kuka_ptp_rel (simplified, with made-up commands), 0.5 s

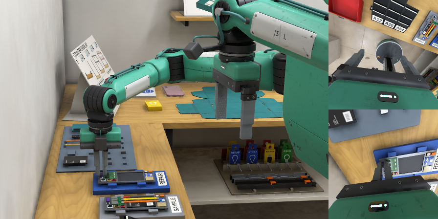R joints 83 51 -89 95 85 -86 144, 617 -306 40, 0 0 -100, -99 17 0, 8. L joints 126 48 -95 116 121 -99 69, 449 203 333, 0 0 -100, 0 -100 0, 110. Torso joints 548. Camera 845 1102 649, -27 -92 -29, -96 28 1

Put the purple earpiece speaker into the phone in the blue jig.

R: PTP_REL {A1 0.85, A2 1.15, A3 0.77, A4 0.53, A5 0.73, A6 -1.32, A7 -0.72}
R: GRIP(11.8)
